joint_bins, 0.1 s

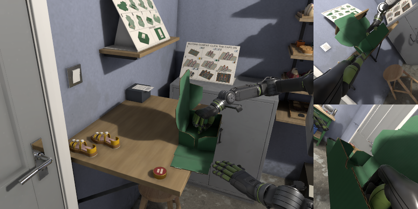R joints 57 42 -71 101 78 -28 -14, 510 -20 932, 20 38 -91, 45 79 42, 0, tips 21 44 80, 17 50 125, 6 44 74, -10 41 66, -22 39 60. L joints -46 28 25 140 75 -43 -42, 293 247 897, 38 -26 -89, -74 49 -46, 29, tips 55 -104 74, 27 -143 96, 5 -154 102, -17 -145 97, -40 -123 85. Torso joints 446. Base. Camera 238 960 1515, 41 -81 -41, -89 -46 1

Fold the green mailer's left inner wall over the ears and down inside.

128 128 128 128 128 128 128 0 128 128 128 128 128 128 128 128 128 128 128 128 128 128 128 125 117 118 120 124 141 115 80 128 128 128 128 128 128 128 128 128 128 128 128 128 128 128 128 128 128 128
